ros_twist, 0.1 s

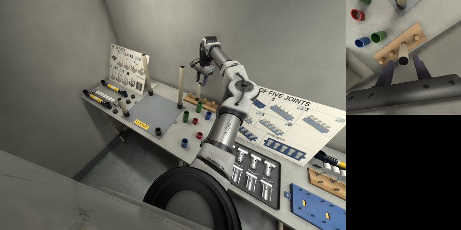R 916 37 179, 0 -1 -100, 61 79 -1, 46. Base. Camera 243 22 621, 61 19 -77, 29 -96 0

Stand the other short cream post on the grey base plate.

twist: {linear: {x: -0.005, y: 0.002, z: -0.106}, angular: {x: 0.00, y: 0.00, z: 0.00}}
gripper: {position: 0.046}
cmd_vel: {linear: {x: 0.000, y: 0.000}, angular: {z: 0.00}}
